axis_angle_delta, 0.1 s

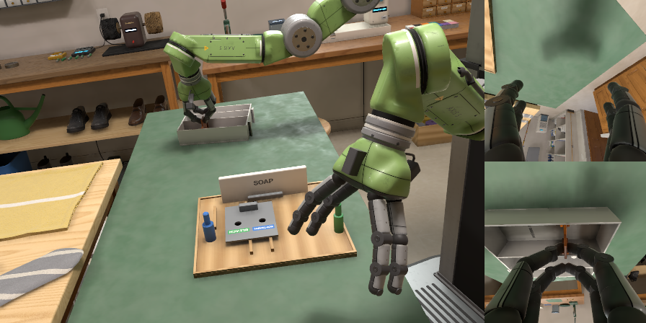R 579 -453 72, -17 -39 -90, 91 -41 1, 0, tips 18 -6 146, 18 8 146, -18 5 145, -18 -5 145. L 593 383 168, 48 12 -87, -24 97 0, 126, tips 18 74 147, 18 -74 146, -18 -74 146, -18 74 147. Base. Camera 817 782 551, -23 -86 -46, -94 33 -13

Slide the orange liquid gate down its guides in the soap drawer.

right position: 0.0 0.0 0.0; rotation: -0.47 0.87 0.16 0.1; thumb: 0.0 0.0 0.0; index: 0.0 0.0 0.0; middle: 0.0 0.0 -0.1; ring: 0.0 0.0 0.0
left position: 0.0 0.0 0.0; middle: 0.0 0.0 0.0; ring: 0.0 0.0 -0.1
base: 0.0 0.0 0.0
